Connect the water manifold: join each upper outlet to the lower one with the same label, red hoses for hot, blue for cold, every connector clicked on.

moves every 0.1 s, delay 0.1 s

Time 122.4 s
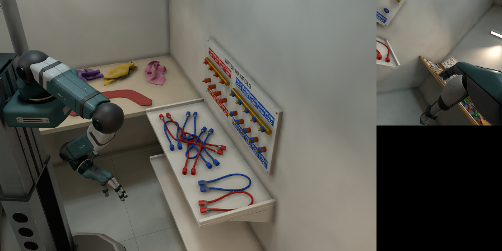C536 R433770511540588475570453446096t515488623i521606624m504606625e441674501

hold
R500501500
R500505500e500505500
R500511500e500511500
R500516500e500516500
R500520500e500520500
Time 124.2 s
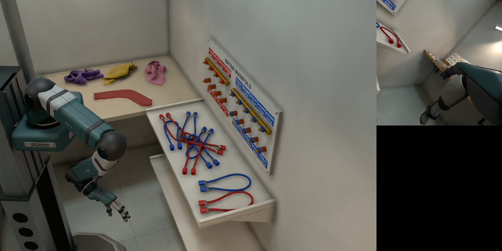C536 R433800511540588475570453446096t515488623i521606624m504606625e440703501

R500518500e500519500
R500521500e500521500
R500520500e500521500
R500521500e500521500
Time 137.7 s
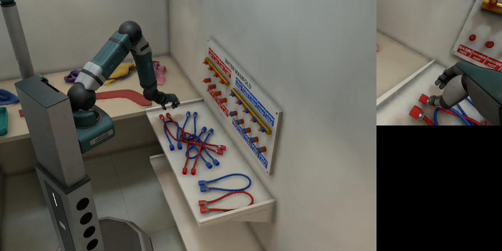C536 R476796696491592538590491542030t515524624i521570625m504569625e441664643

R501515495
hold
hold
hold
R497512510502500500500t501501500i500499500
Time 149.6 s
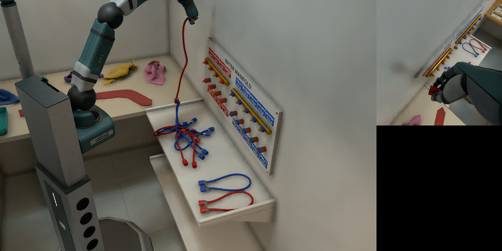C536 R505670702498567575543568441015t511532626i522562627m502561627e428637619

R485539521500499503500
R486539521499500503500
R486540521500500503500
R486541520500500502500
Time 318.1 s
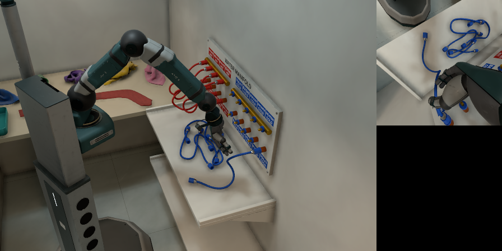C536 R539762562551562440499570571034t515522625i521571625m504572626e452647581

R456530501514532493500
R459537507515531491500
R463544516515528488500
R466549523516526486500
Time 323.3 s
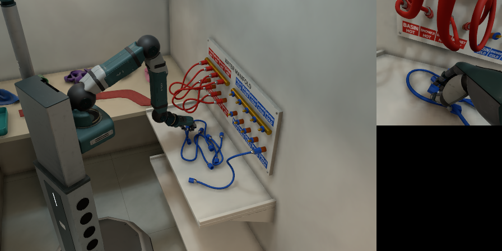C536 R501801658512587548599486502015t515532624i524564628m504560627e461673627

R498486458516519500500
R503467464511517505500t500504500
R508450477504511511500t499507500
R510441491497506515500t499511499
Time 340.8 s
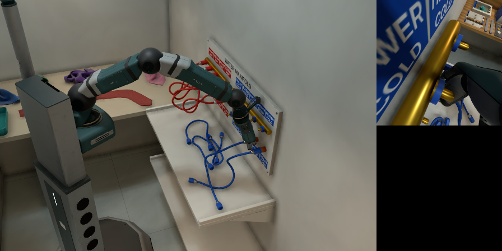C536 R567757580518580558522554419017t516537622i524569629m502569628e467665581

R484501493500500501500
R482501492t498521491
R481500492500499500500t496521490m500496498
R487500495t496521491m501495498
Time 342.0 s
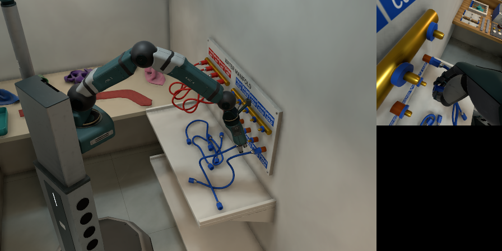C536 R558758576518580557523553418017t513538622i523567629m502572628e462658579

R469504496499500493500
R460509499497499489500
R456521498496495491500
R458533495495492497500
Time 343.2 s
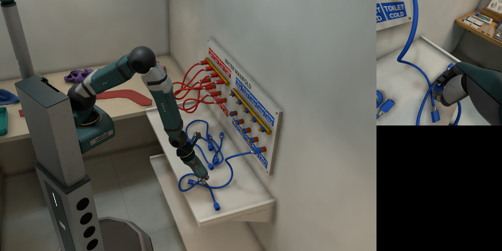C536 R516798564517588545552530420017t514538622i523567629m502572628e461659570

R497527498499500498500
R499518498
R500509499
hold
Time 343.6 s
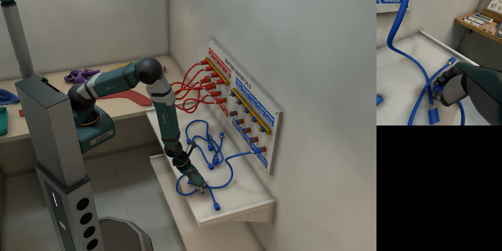C536 R515808563519588543554528420017t514538622i523567629m502572628e467669567

hold
Rt504515494i498487497m500494499
Rt501505498i499495499m500498499
Rt500499500i500501500m500501500
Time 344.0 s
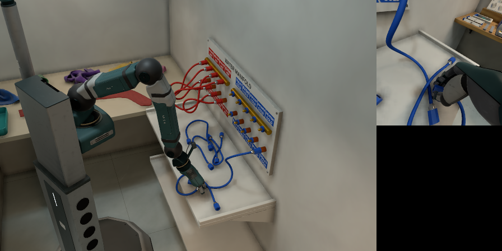C536 R515808563519588543554527420017t515537622i523567629m502571628e467669567

Rt499497500i500503500m500504500
Rt499496500i500505499m500506500
Rt500484502i499518497m501512499
Rt500483502i499509497m501511498
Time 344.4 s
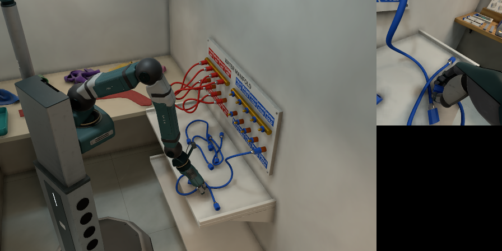C536 R515808563519588543554528420024t514533622i523571628m502573627e467669567

Rt501489502i499502498m502509498
Ri499495499
Ri499495499
Rm501501500
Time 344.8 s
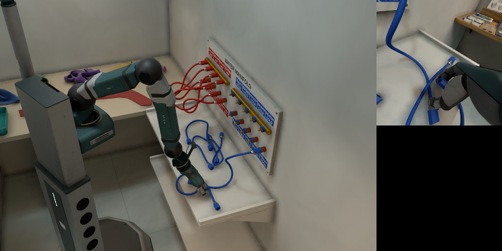C536 R515808563519588543554528420045t515520625i521577626m504582625e467669567

Ri500498500m500499500
R500498500m500498500
R500488500
R500477500m500495501
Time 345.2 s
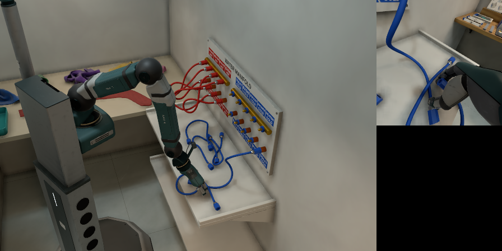C536 R515806563519588543554528420043t515520625i521575626m505581625e466668567

R500471500m499493501
R500472500
R500482500
hold
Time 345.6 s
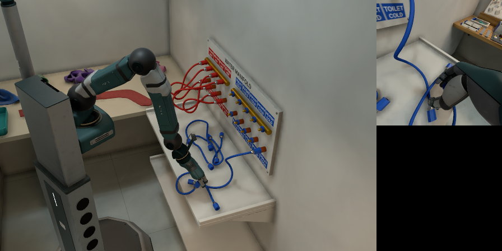C536 R515796563519588543554527420040t515520625i521574626m504575626e462660569

hold
hold
hold
hold
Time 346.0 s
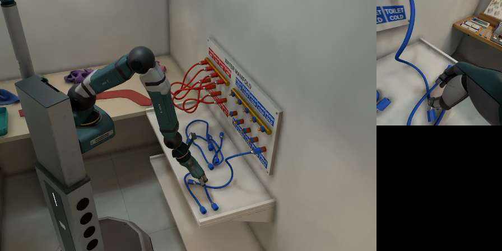C536 R515795563519588543554528420040t515520625i521574626m504574626e461659569

hold
R505501492492489499500i500499500m500499500
R510502485484478499500t501508499i500494499m500497499
R511503481480473499500t500503500i500497500m500497500
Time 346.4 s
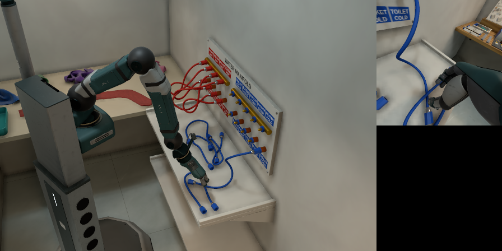C536 R516796561516591538562521424039t515520625i521574625m504574626e461659569

R511503481479473499500t501511498i500493499m500496499
R510503482479474500500t500498500i500501500m500499500
R510503483479474500500i500501500
R510504483478475500500
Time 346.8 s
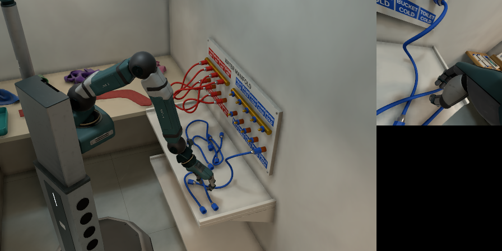C536 R520797552505599514587502451029t516526624i521569625m504570625e462662566

R510504483478475500500
R509504483477476501500
R509504483477476501500
R508504484478478501500
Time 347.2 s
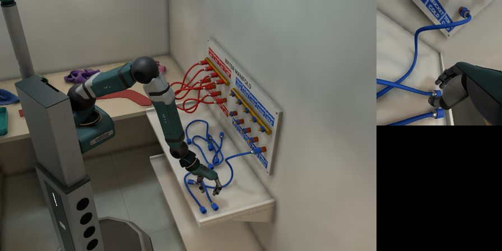C536 R525799544505598483599492486034t515522624i521571625m504571625e464666564

R507504486480481501500
R505503489484485501500
R503502492488490501500
R502501496494495500500
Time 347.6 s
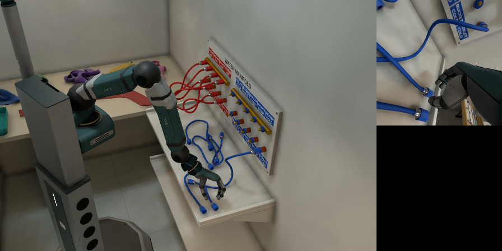C536 R528800537511590458599494514034t515522624i521571625m504571625e466670562

R501500499498498500500
R500500500
hold
R500502500
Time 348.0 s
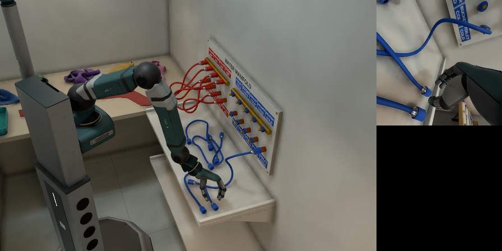C536 R528800537512589456599494516034t515522624i521571625m504571625e466670562

R502513499501501500500
R505525498
R505525497
R502518499
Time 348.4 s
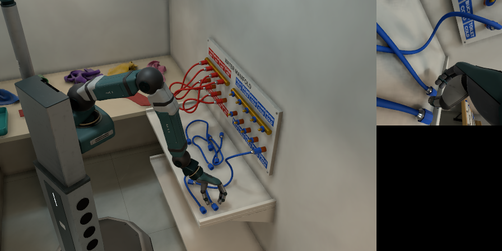C536 R529807536512590457599495515034t515522624i521571625m504571625e468675561

R500509500500500500500
hold
hold
hold
Ri500489500m500487500
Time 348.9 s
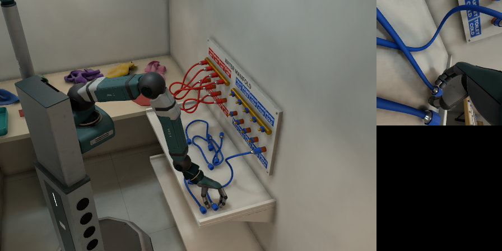C536 R530811536511590457599495515034t515522624i521571625m504571625e470680560

Rt500514500
Ri500489500m500488500
Rt500516500i500489500m500494500
Rt500522497i500489499m501490498
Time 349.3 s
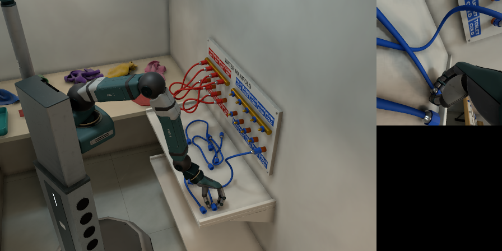C536 R530810536512590457599495515019t515528625i521561626m504562626e470679560

Rt500528493i500488498m501486495
Rt500535489i499485496m501486495
Rt500535488
Rt500534488
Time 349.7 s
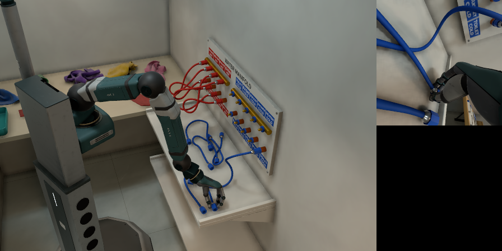C536 R530810536512589457599494515017t514529627i522560628m504562628e470679560

Rt500532488
hold
hold
R500491502500499501500
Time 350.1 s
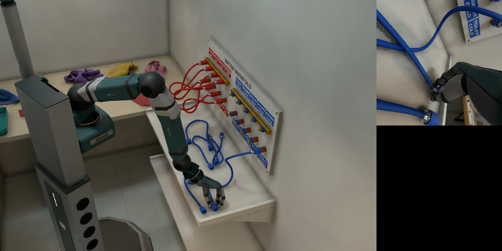C536 R530810536512589457599494515016t511531626i522560628m503564629e470679560

R500480505498497502500
R501474515494490504500
R502478525489483507500
R503489532487478509500
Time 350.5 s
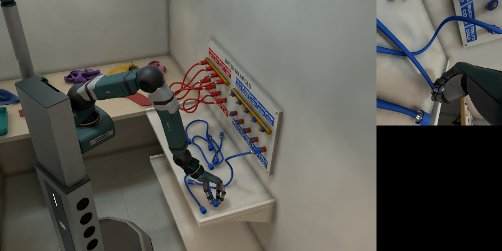C536 R530803539512588454598498522016t510532626i523561628m503564629e468673563

R504500533486476509500
R504500534486475509500
R503495534486475508500
R503486534486475508500
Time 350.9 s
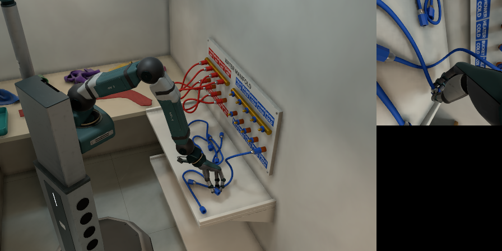C536 R531801551519580443584517552016t510532626i523561628m503564629e468669571

R503479534486475508500
R504472533487475508500
R504467531487474508500
R506464526486474508500
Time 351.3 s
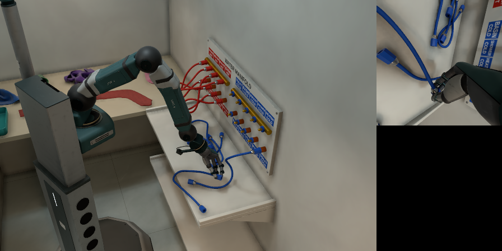C536 R533792565533570437557538573016t510532626i523561628m503564629e465662580

R508464520486475507500
R511463512486475506500
R515461506486475506500
R519460501485475506500
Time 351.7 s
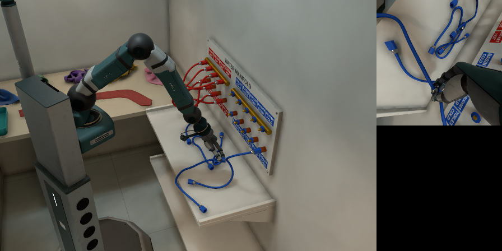C536 R537776574550561439524558578016t510532626i523561628m503564629e458652585

R523462499486476506500
R529471501490481505500
R532481505493487503500
R528492506497493501500
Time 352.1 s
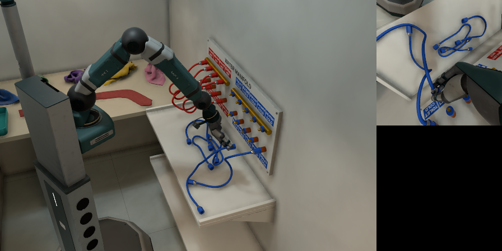C536 R547761575565555447493573568015t510532626i523561628m503564629e454648586

R520498506499497500500
R510499503
R503500501
hold
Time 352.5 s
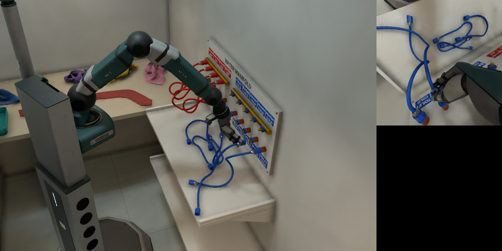C536 R556759577568554450488575565015t510533626i523561628m503564629e458652587

hold
hold
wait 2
R504499501500500499500
R508498502500500498500
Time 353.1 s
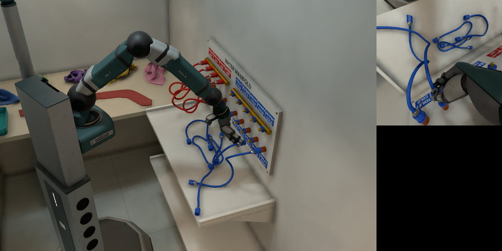C536 R556759577568554450488575565015t510533626i523561628m503565629e458652587

R510499503
R510500503
R509500503500499501500
R509498503499497503500
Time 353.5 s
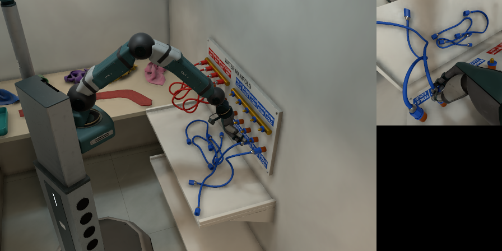C536 R560759578569553451489575566015t510533626i523561628m503565629e459654588

R510497502497494506500
R513497502496492508500
R514497502496492508500
R515496502497493506500
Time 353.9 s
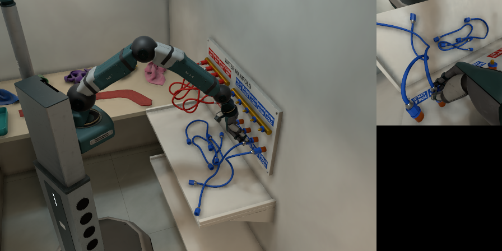C536 R563758579567559455474575560015t514534626i524563629m503564629e463658588

R513497502498496503500
R511498502499498500500
Rt498502498
Rt497503496
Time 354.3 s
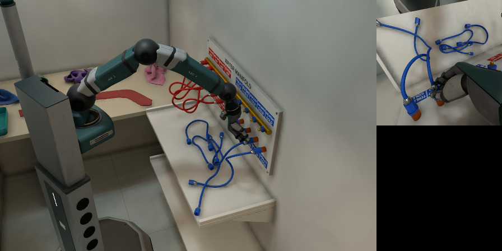C536 R564757579566561456469575558015t516536626i524565629m503565630e464660588

Rt497504495
Rt496510494
R508496499t495516494
Rt494520495
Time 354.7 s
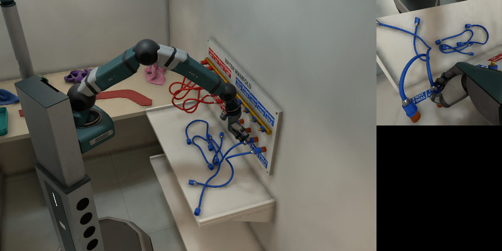C536 R564758580566561456468575558016t516531623i524562628m504561628e464660588

hold
R507496500500501497500t500518496
R503498499501504494500
R499500499503507491500
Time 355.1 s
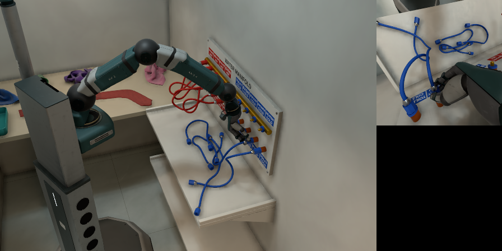C536 R564758580566561456470575559016t515532625i524563628m504562629e464660588

R496500498503507490500
R495500498503506492500t502519494i497484495
Rt505519495i498486496
R497498498501502498500
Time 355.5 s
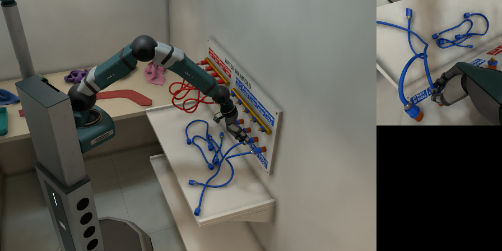C536 R563759580568555452484575564015t512531625i523560628m503563629e462656588

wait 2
Rt505515496i498490497m501489495
Rt502505499i499497499m500496499
Rt500499500i500501500m500501500
Rt500497500i500503500m500503500
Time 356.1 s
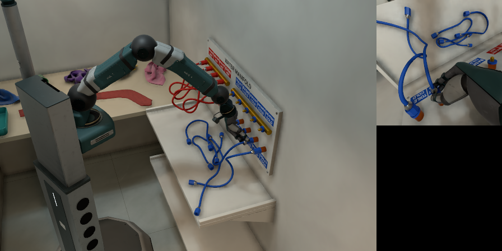C536 R563759580569555452485575564016t512531625i523560628m503563629e461656588

R498499498t500494500i500504500m501504499
Rt502487499i500519498m501511496
Rt503492499i498515496m501510495
Rt503497499i498507497m501505497
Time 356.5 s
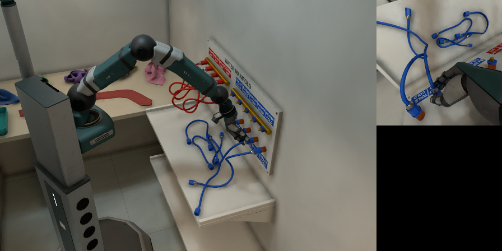C536 R562758579569554452486575564029t512525625i523567628m504569628e461656588

Ri498497499m500498500
hold
Rm500497500
Rt500501500i500498500
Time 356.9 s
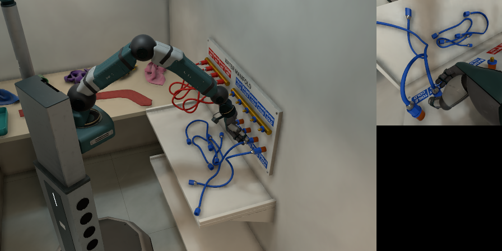C536 R562758579568554452486575564037t515521624i521573625m504573626e461656588

Ri500499500
hold
R498499501
R489495505
R478491512501499500500
R465488524502499500500
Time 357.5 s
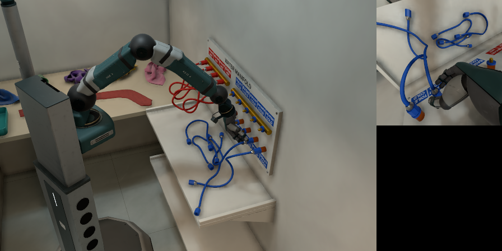C536 R561758580568555452486575565035t515522624i521571626m504572625e460654588

R456488534503500500500
R452492541505501501500
R452496546506502501500
R453499549507502501500
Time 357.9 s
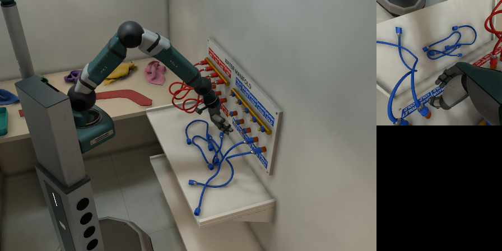C536 R543753593569557454486572568034t515522624i521571626m504572625e448643593

R453500550507501501500
R452500550507500502500
R452499550507500502500
R453499551507499502500
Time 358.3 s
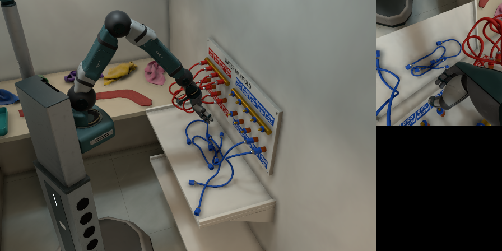C536 R524753612567561459486565575034t515522624i521571626m504572625e437636599

R453500552507499503500
R452502552507499503500
R453505551508499502500
R455516549510502502500
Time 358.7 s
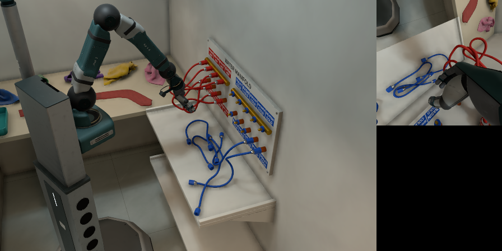C536 R504753632566567466483557580034t515522624i521571626m504572625e426632604

R458527547513505501500
R463540542517509501500
R468550537520513501500
R472555533522514502500
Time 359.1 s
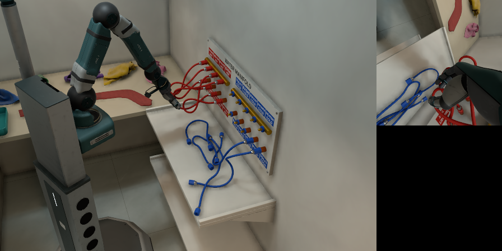C536 R487764650563573474489541590034t515522624i521571626m504572625e426634612

R475557531523514503500
R482555530525516504500
R492550530527519506500
R511538529527522509500
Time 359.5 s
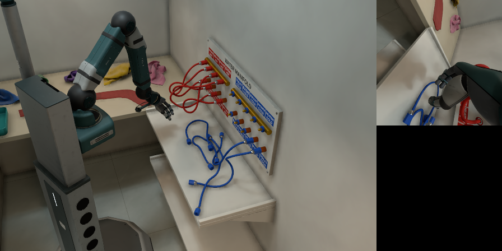C536 R477787663555582486509510599034t515522624i521571626m504572625e439651631

R529525526526524510500
R545512523525525510500
R555505520524525510500
R559501518524524510500
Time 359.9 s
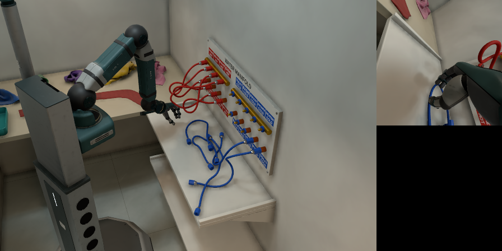C536 R490799675540592504546476585034t515522624i521571626m504572625e451670638

R555500516522521509500
R544500512518516507500
R532500508513511505500
R517500504507506502500
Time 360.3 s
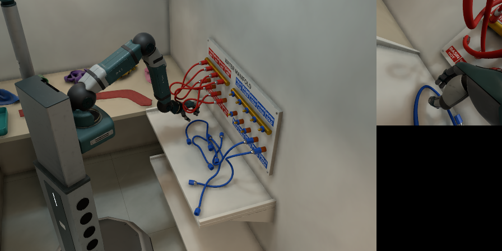C536 R508799682532593520569463562034t515522624i521571626m504572625e456675636

R507500501503502501500
hold
R501500500500500500500
R500502500
